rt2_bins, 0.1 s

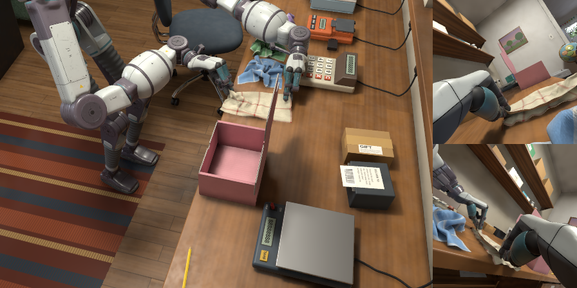R 577 6 785, 69 -23 -68, 65 -21 73, 0, tips 14 54 151, 29 59 153, 9 55 79. L 788 58 786, 13 -66 -74, -29 69 -67, 0, tips 11 -53 152, 28 -56 153, 9 -56 79. Base. Camera 1005 -1024 1743, -28 60 -75, 91 42 0

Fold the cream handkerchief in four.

0 127 128 127 133 121 130 254 128 128 128 128 128 128 128 128 128 128 128 127 128 129 127 255 128 128 128 128 128 128 128 128 128 128 128 128
